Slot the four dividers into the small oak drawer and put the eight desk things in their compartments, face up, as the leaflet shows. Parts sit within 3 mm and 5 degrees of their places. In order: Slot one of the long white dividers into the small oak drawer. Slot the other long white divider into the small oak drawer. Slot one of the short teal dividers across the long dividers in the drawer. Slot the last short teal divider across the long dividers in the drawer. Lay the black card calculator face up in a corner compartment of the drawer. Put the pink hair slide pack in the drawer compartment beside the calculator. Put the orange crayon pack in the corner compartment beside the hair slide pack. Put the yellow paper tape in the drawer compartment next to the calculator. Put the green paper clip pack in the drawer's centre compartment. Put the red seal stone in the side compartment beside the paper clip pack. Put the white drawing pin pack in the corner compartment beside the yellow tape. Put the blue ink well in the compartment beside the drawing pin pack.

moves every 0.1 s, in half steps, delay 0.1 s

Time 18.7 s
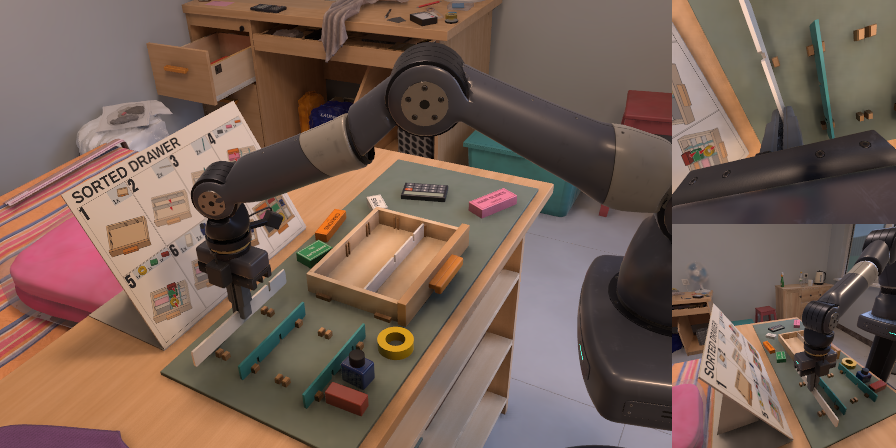C532 R449665455499600500585501447003e524570441

R517454514
R533468530
R554482550
R573492566498500499500
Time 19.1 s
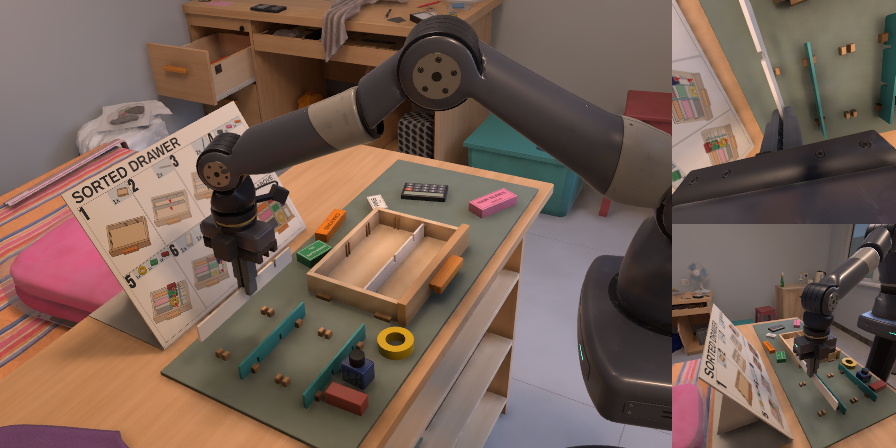C532 R456658461499600500585501447003e529561444

R590496580
R598498586
R601498589
R599498590
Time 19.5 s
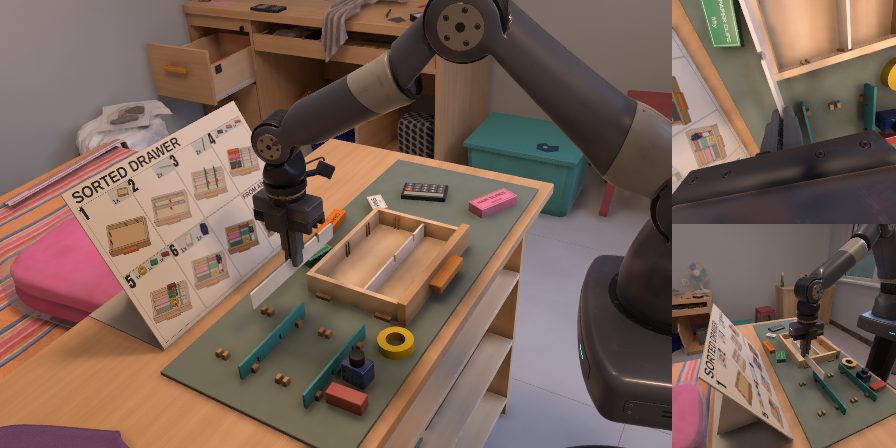C532 R474658477500600500585500447003e537553451

R598498589
R595498583
R585502573
R567510558
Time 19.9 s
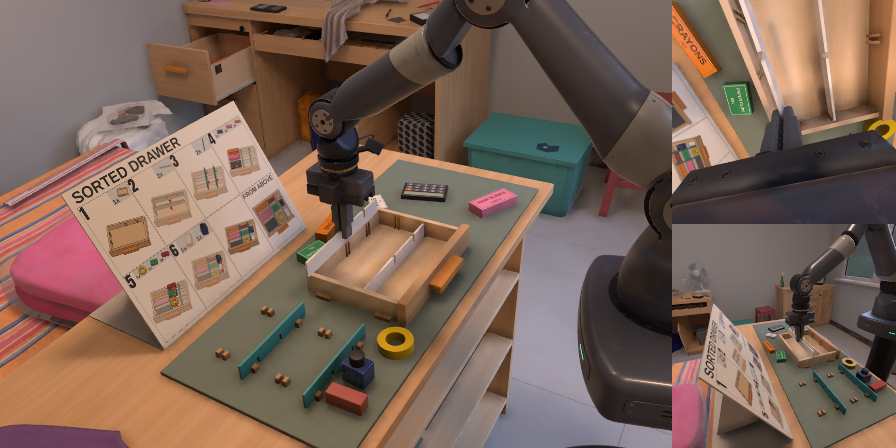C532 R494658496500600499585500447003e548546461

R545522537
R523528519
R509524508
R504516501
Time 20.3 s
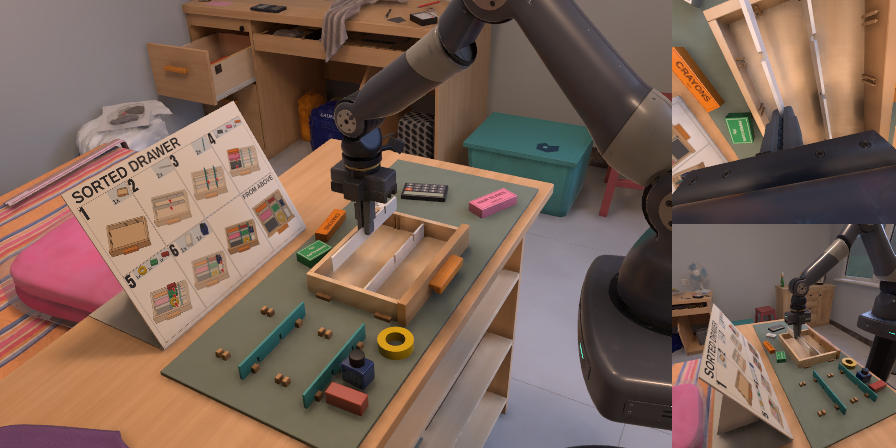C532 R502663503500600500585500447003e551546467

hold
hold
R500498500
hold
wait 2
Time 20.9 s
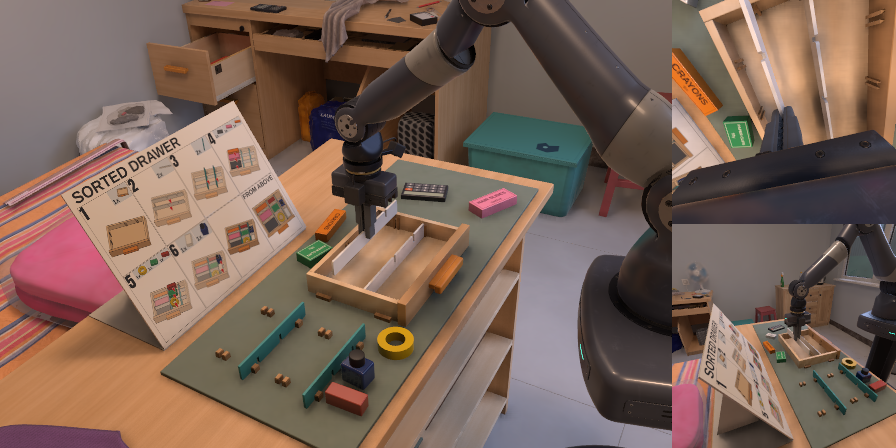C532 R503665503500600500585500447003e550548468

R501500498
hold
hold
R501498498
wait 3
R503500500502500501500
R503504500
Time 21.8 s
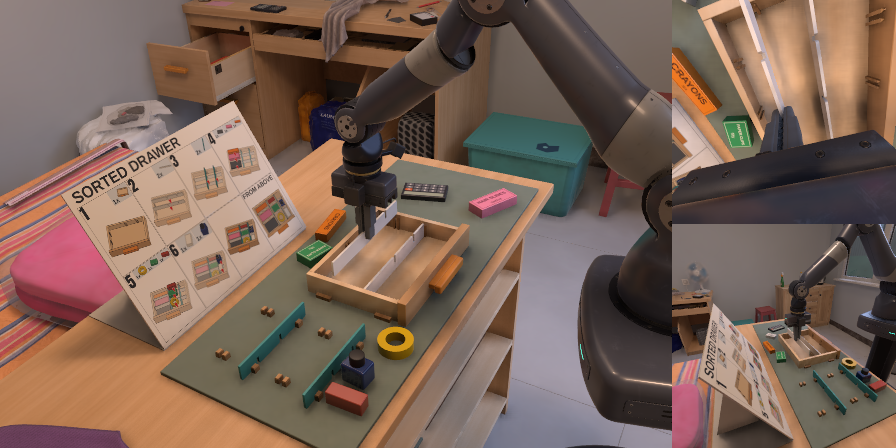C532 R502665503500600500585500447003e550547468

R501506498
R500508500
R500510500
R503510500
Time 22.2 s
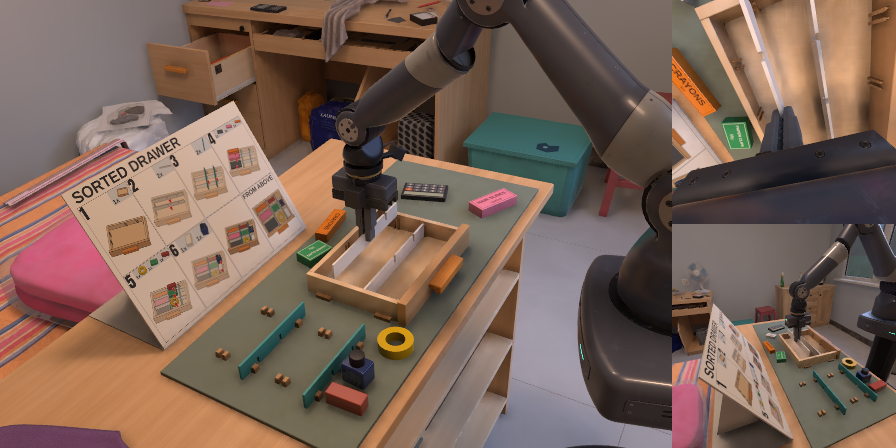C532 R502667503500600500585500447003e550549468

R503508500
R503508500
R501510498
R501510498
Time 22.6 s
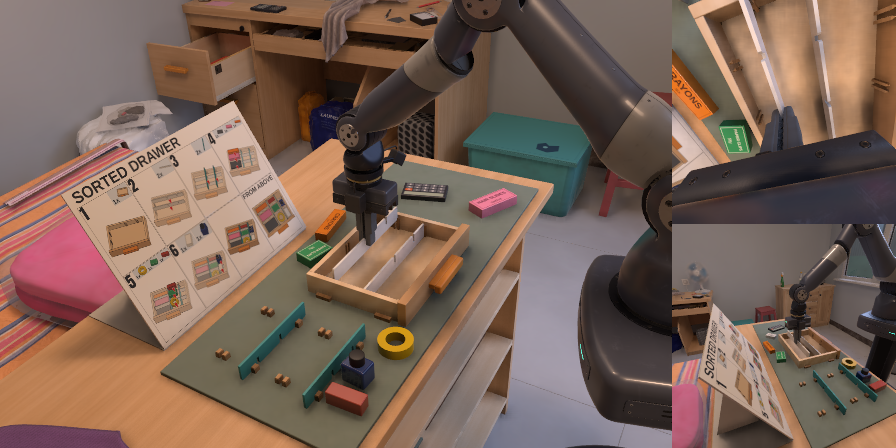C532 R503669503500600500585500447003e549549469

R500508500
R502508501
R503510500
R501510498
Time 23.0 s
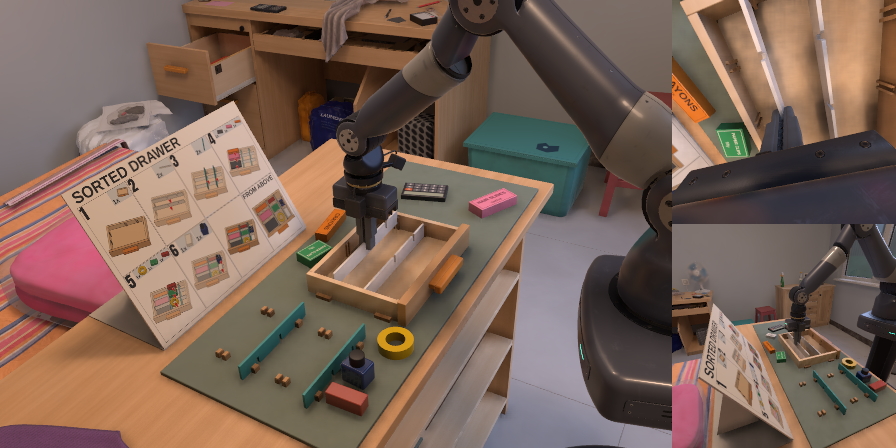C532 R502671503500600500585500447003e548551469

R501508498
R503508500
R503510500
R500508500
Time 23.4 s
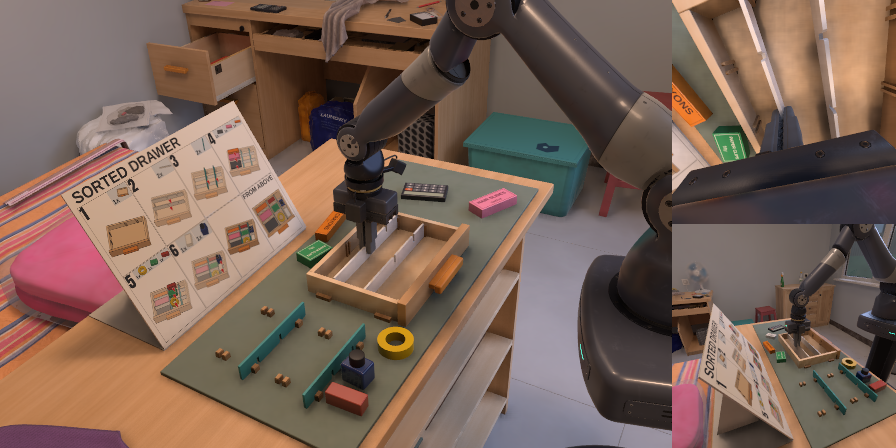C532 R503674503500600500585500447003e547552470

hold
hold
hold
R501498498
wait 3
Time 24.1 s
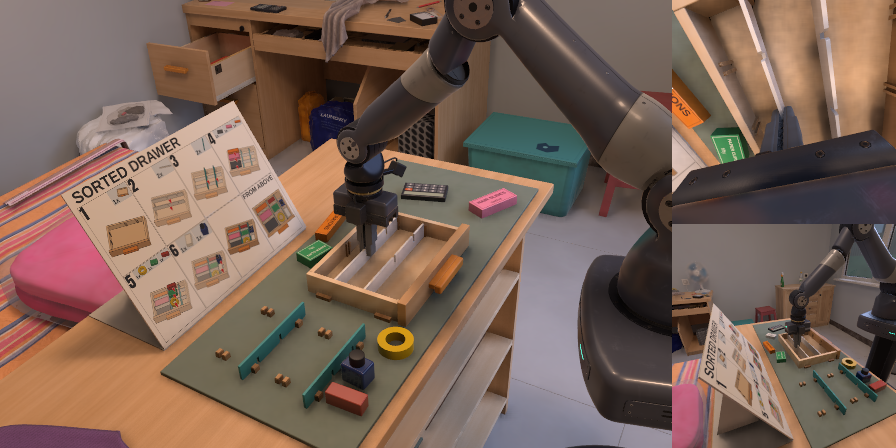C532 R502674503500600500585500447003e547553470

R502498501500500500510
R502498501500500500509
hold
hold
hold
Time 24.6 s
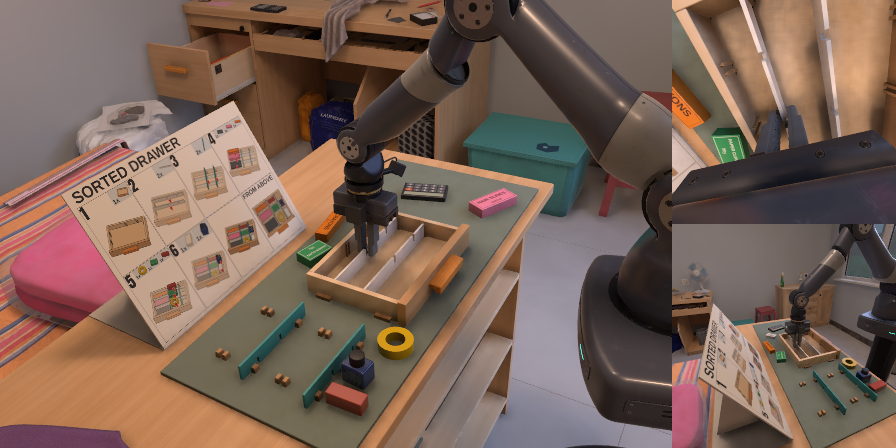C532 R502674503500600500585500447012e547553470

hold
R501492498
R501482498
R501466498
R501452498
R499452492
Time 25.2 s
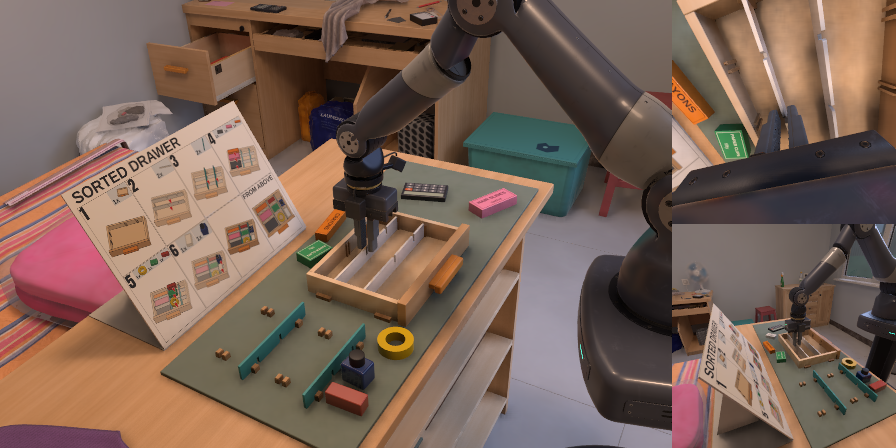C532 R502671503500600500585500447012e548551469

R499460479500500500503
R491476451
R484490422500500500495
R479496394
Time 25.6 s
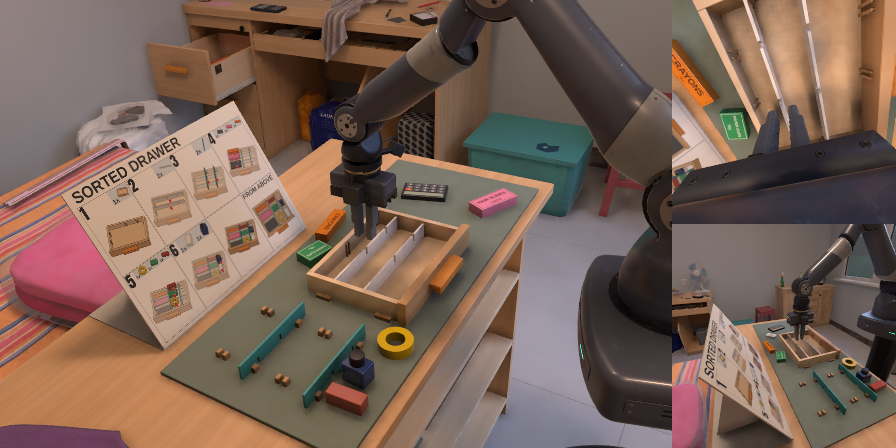C532 R501662498500600501585501447015e551545464

R476496376
R476498366
R475500367
R474500365
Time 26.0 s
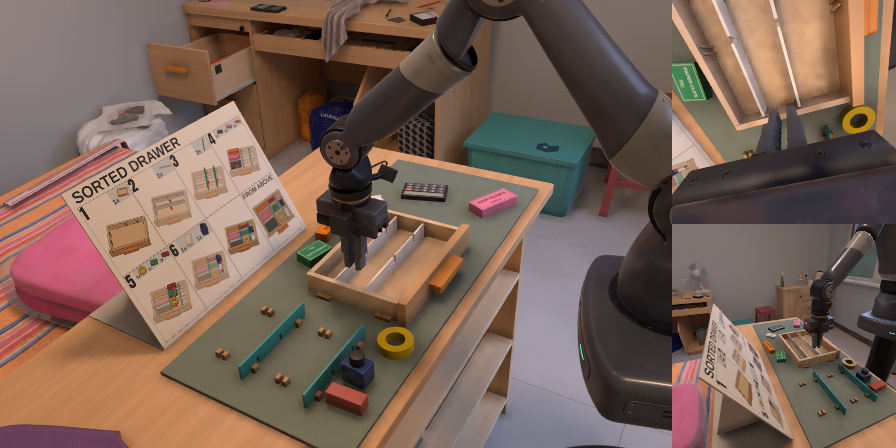C532 R496662472500600501585501447010e548541450

R475498367
R476498382497502500500
R480502395
R486512426
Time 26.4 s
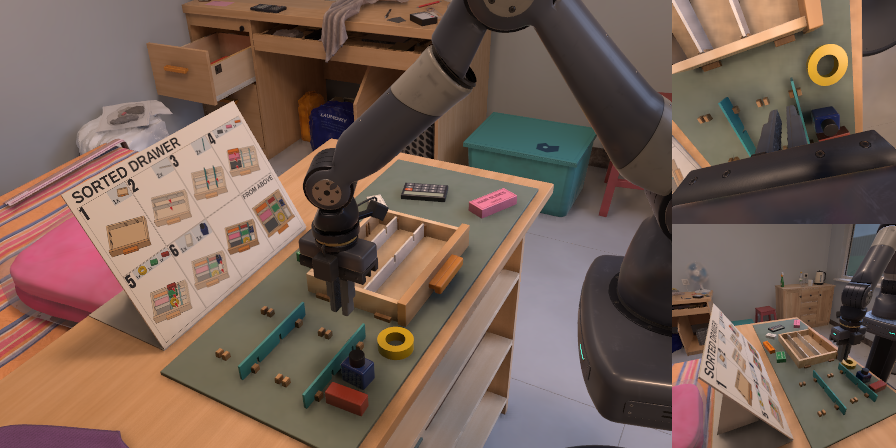C532 R490662443500600501585501447010e545540435

R493520458
R497520482
R501514496
R502508501
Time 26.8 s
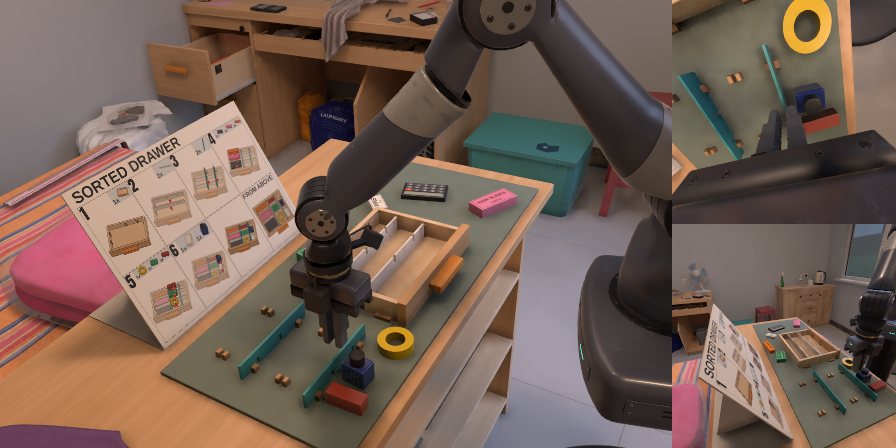C532 R488666432500600500584500446010e541543429

hold
hold
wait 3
R503498503
hold
